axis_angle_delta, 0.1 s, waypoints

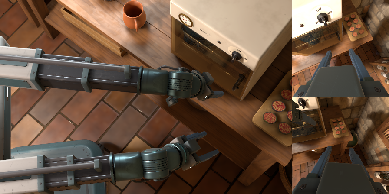R 724 -97 395, 64 30 -70, 41 -91 0, 50. L 772 85 363, 49 24 -84, 44 -90 0, 50. Camera 586 -371 1606, -2 34 -94, 99 -10 -6

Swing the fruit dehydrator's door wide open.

right position: -0.1 0.0 -1.2
left position: 0.0 0.1 -1.1
